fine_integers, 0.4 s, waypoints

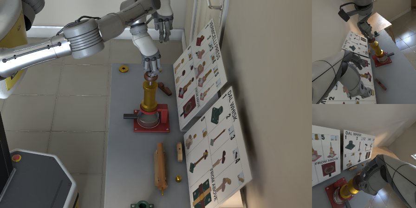R 611 65 266, 2 0 -100, 64 -77 1, 14, tips 16 35 133, 26 69 135, 7 62 133, -11 44 66. L 604 299 274, 0 0 -100, -50 87 0, 68, tips 12 -9 134, 25 -93 135, 6 -93 135, -11 -44 71. Camera 816 -1324 1397, -9 73 -68, 98 17 5
61089,6457,26601,29501,10632,278,1367,1616,3528,13287,2580,6868,13505,669,6163,13266,-1076,4369,6571,60366,29887,27396,-8126,30345,15,6801,1173,-871,13389,2532,-9291,13548,645,-9291,13548,-1072,-4370,7080

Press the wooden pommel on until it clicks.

61216,6326,26279,29471,10663,29,4045,1313,1721,13403,2576,8456,13602,670,8520,13556,-1080,4358,6995,60636,29891,27295,-8128,30361,27,6822,1188,-878,13392,2611,-9266,13550,646,-9309,13550,-1127,-4351,7058
